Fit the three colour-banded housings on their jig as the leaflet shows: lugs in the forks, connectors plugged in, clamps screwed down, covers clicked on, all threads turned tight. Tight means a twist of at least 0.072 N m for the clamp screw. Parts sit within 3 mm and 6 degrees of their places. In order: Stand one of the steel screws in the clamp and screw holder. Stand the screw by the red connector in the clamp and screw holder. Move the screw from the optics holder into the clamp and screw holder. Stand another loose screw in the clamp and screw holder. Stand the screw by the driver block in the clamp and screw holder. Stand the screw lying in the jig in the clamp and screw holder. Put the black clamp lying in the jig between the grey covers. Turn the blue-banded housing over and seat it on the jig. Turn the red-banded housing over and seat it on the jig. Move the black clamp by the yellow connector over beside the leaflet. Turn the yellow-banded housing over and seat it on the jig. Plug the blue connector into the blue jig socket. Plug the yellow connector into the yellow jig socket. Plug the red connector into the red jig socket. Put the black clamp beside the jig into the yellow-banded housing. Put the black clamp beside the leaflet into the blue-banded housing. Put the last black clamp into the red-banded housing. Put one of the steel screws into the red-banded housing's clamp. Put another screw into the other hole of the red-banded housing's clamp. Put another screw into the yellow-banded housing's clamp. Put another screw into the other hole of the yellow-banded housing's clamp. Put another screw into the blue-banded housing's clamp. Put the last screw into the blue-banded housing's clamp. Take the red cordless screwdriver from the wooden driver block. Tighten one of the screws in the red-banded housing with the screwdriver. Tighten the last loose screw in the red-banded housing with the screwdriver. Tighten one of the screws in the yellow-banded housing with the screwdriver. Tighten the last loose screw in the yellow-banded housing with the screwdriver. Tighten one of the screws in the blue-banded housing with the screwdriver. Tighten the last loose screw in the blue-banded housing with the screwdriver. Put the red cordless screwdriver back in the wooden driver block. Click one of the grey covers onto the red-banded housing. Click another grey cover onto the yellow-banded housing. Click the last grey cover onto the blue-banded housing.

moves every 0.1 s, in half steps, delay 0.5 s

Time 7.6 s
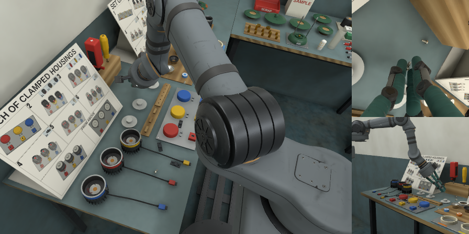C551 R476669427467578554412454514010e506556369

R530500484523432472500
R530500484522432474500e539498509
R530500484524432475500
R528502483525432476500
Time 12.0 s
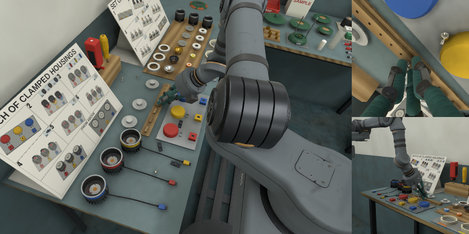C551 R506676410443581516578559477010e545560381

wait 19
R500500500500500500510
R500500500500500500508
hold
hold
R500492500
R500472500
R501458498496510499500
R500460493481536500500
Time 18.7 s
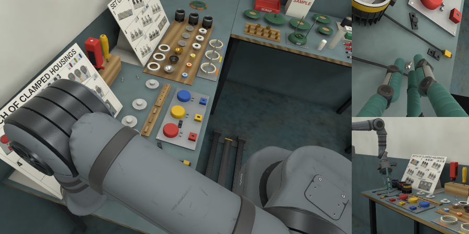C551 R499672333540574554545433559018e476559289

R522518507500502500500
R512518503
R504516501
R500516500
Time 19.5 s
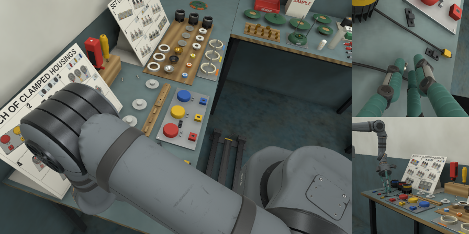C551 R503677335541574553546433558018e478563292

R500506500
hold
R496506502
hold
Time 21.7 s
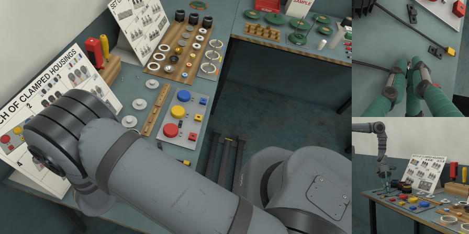C551 R503679334541574553546433558010e477565292

R503494583494516546500
R504502599491518549500e612476574
R505502601489518550500e615484569
R505500601487520549500e604496568
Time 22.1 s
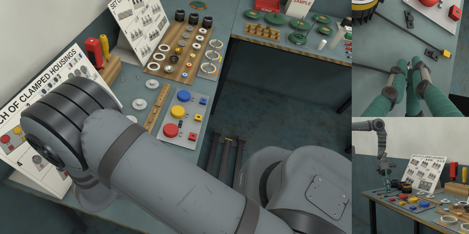C551 R502673335538576553549435558010e480558292

R504500603484520549500e596504568
R503502605481520547500
R503498605479520546500
R503498605478522545500e557522602
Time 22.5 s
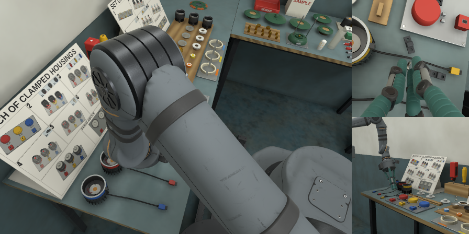C551 R503670353515588544575461553010e505548309

R501498604475522546500
R500498605473520545500
R504500603473520542500
R505496601472520539500
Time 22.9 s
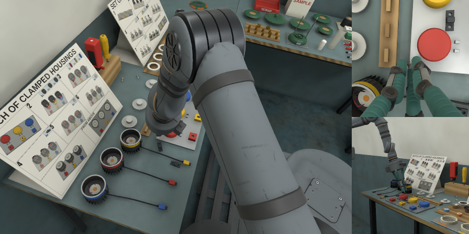C551 R505670375490594532591496542010e521550326

R506498597470520538500
R504512574472518532500
R502524547476514525500
R498518521487508516500
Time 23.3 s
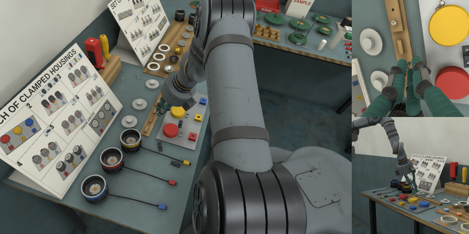C551 R505670394468593519592527527010e529553346

R498506506497504508500
hold
hold
R499502502
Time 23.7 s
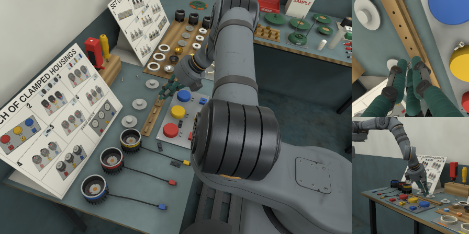C551 R507672414445583503584555503010e542568373

hold
hold
R499502502
hold
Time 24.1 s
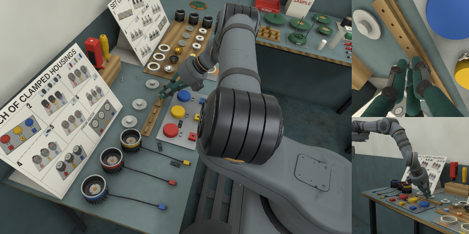C551 R507673416441580502580559499010e544570375

hold
hold
hold
R503502499499500497500
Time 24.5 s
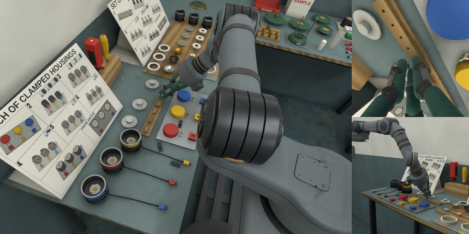C551 R507673416441580502580559499010e544571375

R504506501499498494500
R504508501497498493500
R504506501497498493500
R504504501
hold
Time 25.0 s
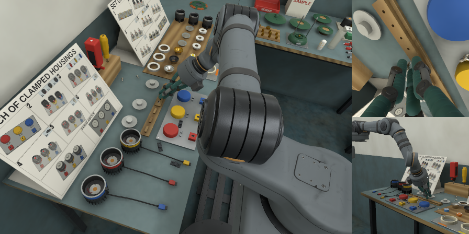C551 R507673416441581502581559499010e544571375

hold
R500502500
hold
R500502500
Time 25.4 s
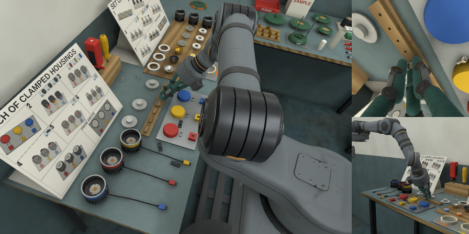C551 R508675416444583500583556499010e543571376

R500502500
hold
R500502500
R500504500
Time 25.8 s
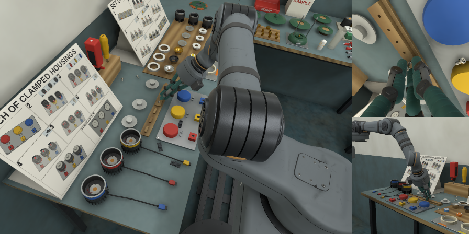C551 R508675416445583500583555499010e543571376

hold
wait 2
R500498500
R500492500
hold
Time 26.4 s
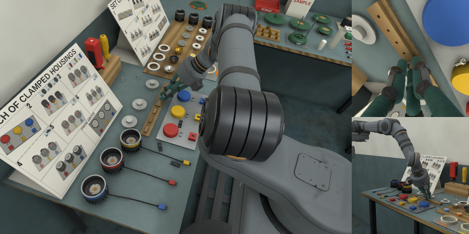C551 R508675416444583500583556499010e543571376

R500498500
R500502500
hold
hold
hold
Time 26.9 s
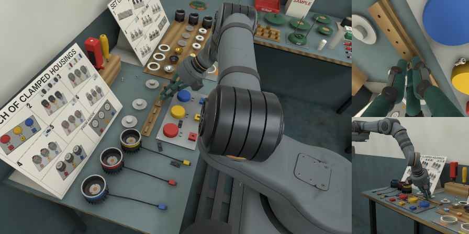C551 R508674416445583500583555499010e543570376

hold
hold
hold
R499498497
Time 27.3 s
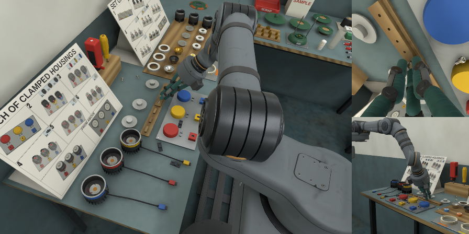C551 R508675416444583500583556499010e543571376

hold
R500500500
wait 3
R501500498501502503500
R501502498503502507500
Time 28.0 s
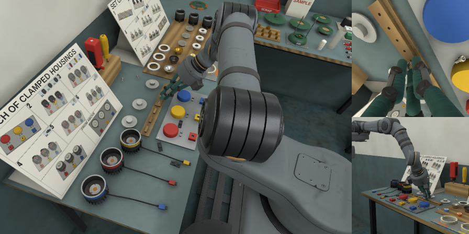C551 R508674416445583500583555499010e543570376

hold
hold
R498502499
hold
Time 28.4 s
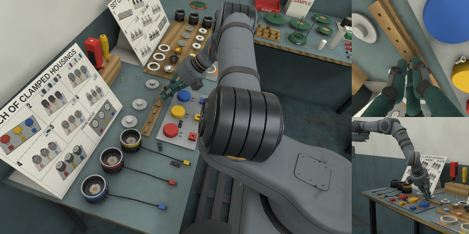C551 R508674416444583500583556499010e543570376

R500502500
R500502500
R500502500
R500502500
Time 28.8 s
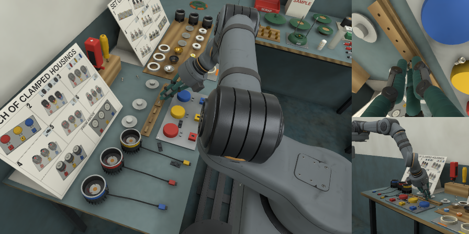C551 R508675416442582501582558499010e544571375

R500502500
R500504500
hold
hold
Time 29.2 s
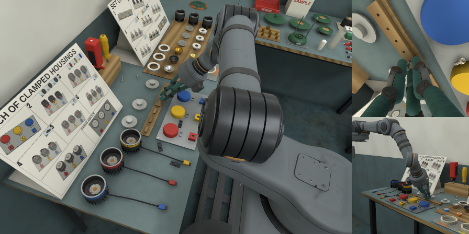C551 R508675416442582501582558499010e544572375

hold
R500498500500500500510
R500500500500500500508
R500500500
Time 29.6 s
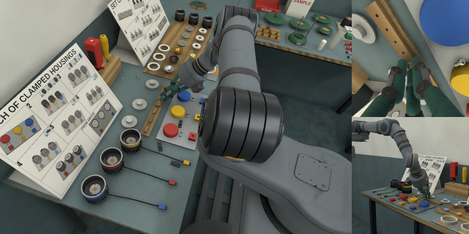C551 R508676416442582501582558499010e544572375

hold
R500496500
R500478500
R501460503503498499500e495470485
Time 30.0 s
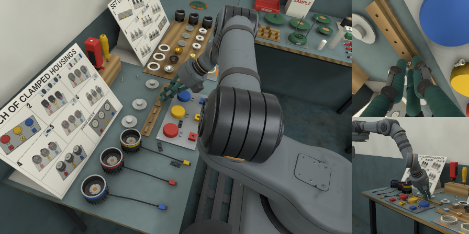C551 R508676416442582501582558499018e544572375

R502460504520490492500
R506470509540480483500
R512482518550476475500
R520492528549474473500
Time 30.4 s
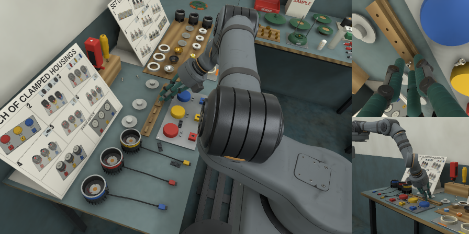C551 R508675416442582501582558499018e544572375

R526500534547474469500
R528502538546474466500
R525502535545474465500
R526500534542474461500
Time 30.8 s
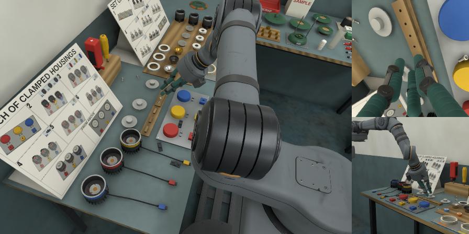C551 R510667418451585516586546522018e540562365

R527500535539474459500
R526500536539476456500
R527502535535478454500
R524500533532478452500
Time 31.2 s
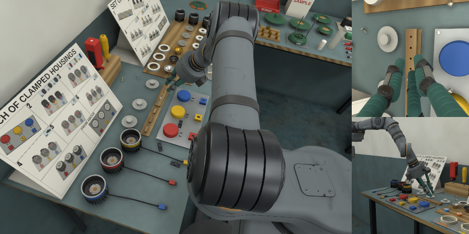C551 R514667425464587535586517548018e536562357

R522504531531478449500
R520510528530480448500
R517516521526482445500
R513518516523484443500
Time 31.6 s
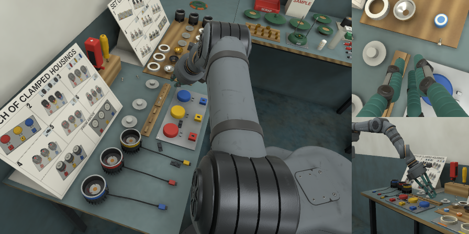C551 R521667433485581556571470563018e531569346

R506524509518486447500
R504524505515490455500
R502516501510494473500
hold
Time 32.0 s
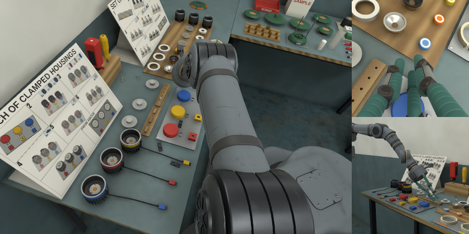C551 R526668439504570571542434562018e525577342

R500500500
hold
hold
hold
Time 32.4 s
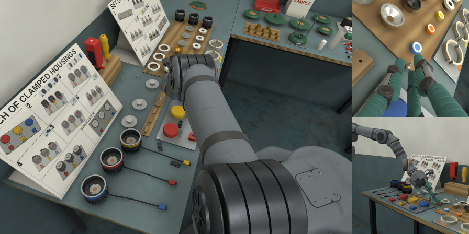C551 R527672440519558579514419557018e519585343

R509506511500502500500
R518512519500504500500
R517518518
R508518510
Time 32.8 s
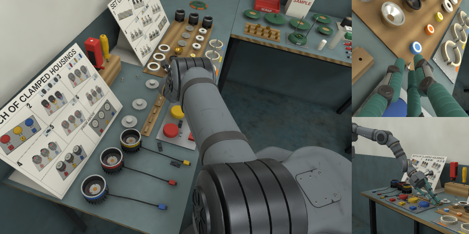C551 R527672440519558579513418556018e519585343

R503516502500500500500
R502514501
R500512500
R500508500
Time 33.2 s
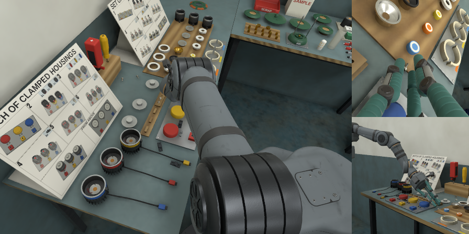C551 R530675443520558579515419556018e519588346

hold
R500504500499500502489
R500506500
R497508501
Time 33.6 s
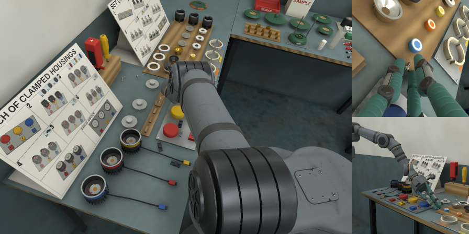C551 R530678444520558579515419556018e520591346

hold
hold
hold
R499506502500500500504
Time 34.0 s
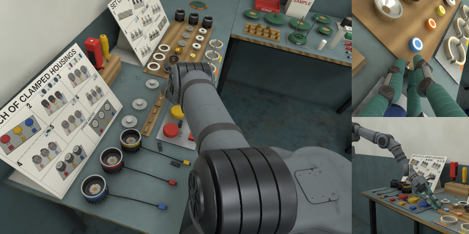C551 R530678444520558579515419556012e520591346

hold
hold
hold
hold
hold
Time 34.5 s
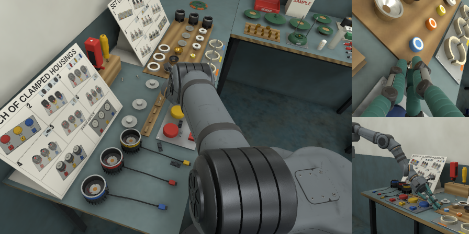C551 R530678444520558579515419556011e520591347

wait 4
R499488502
R499470502498500503500
R500460500493506517500
R498462496488510533500
R491470492482514546500
R486480488478518552500
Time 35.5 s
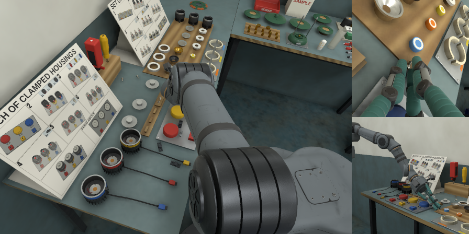C551 R530677444520558579515418556011e520590346

R477490480476522554500
R473496472475522553500
R470500469471524551500
R469500467468526548500
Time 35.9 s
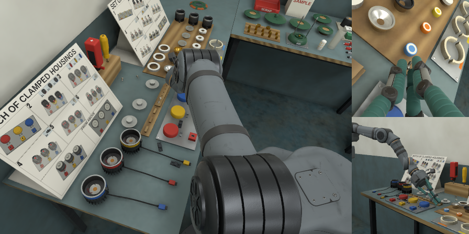C551 R530670443514565575531426559011e522582346

R468502469465526546500
R468502469464526543500
R470502469461528541500e524468554
R470502466459528540500
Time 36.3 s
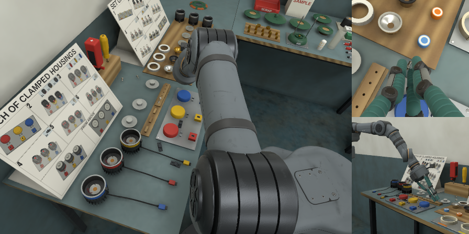C551 R525668438496579561564455562011e527571349

R470500466457530536500
R470500469456530534500
R474506471453530531500
R479510474452528529500
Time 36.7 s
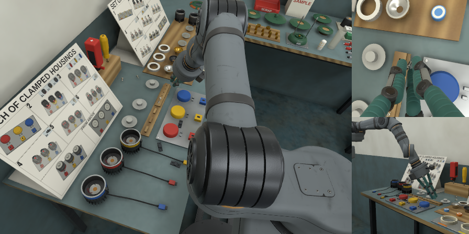C551 R517669431477589540586500550011e532560361

R486516481456526524500
R493518488462522518500
R499512494477512509500
R501504498493504503500
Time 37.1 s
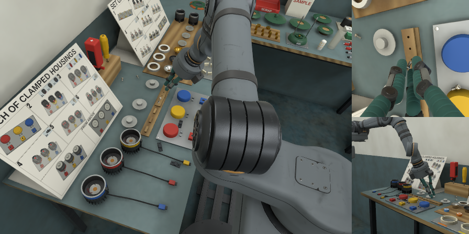C551 R511669424461590518591535524011e537557373

R498502499
hold
hold
hold
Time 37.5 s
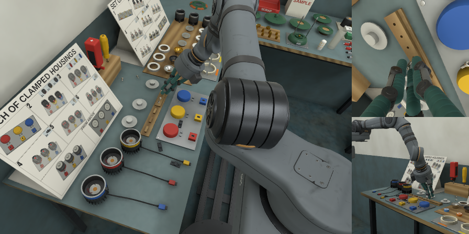C551 R509672421451587502587549500010e541562381

hold
hold
hold
hold
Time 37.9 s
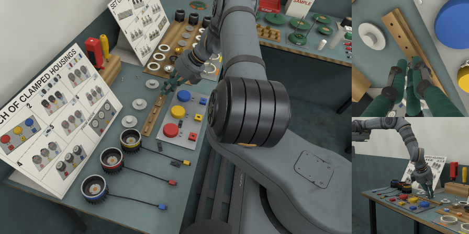C551 R509673421451587502587549499010e542563382

R500504500
R500506500
R500508500
R502508501
R500506500
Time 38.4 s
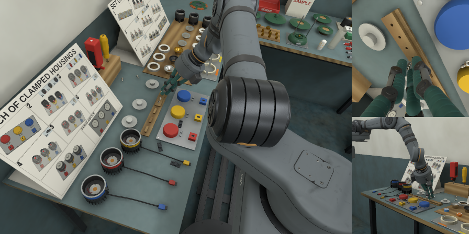C551 R509672421451587502587549499010e542563382

hold
R500502500
R500502500499500502500
hold
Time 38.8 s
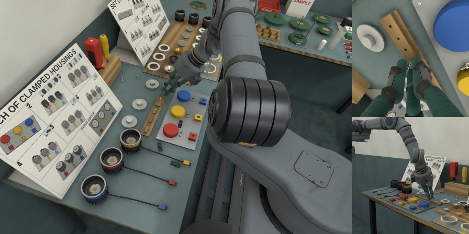C551 R509674421451587502587549499010e542564382

R500502500
R500502500
R500502500
hold
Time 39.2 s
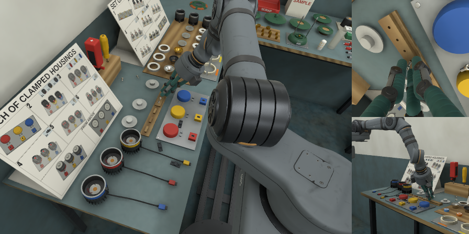C551 R509675421450587501587550498011e542565383

R500502500
R500502500
hold
hold
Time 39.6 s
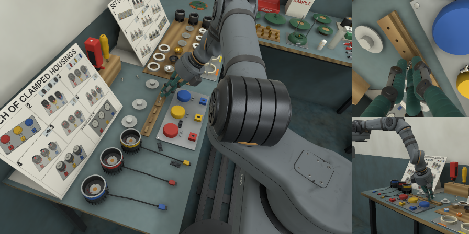C551 R509675421450587501587550498010e543566383

hold
hold
R500500500500500500510
R500500500500500500508
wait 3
R500486500
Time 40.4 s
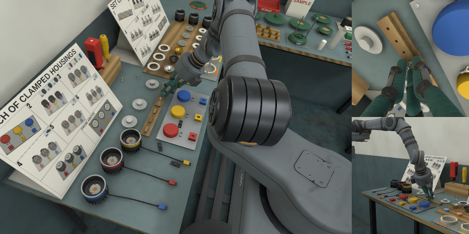C551 R509675421450587501587550498011e543566383

R500466500
R500458500
R500460500
R500474500
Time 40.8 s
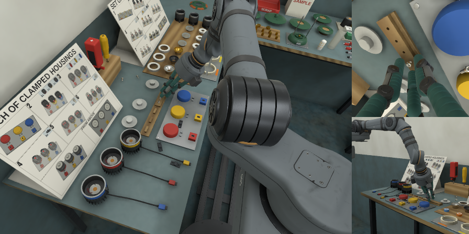C551 R509675421450587501587550498019e543566383

R500490500
hold
hold
hold
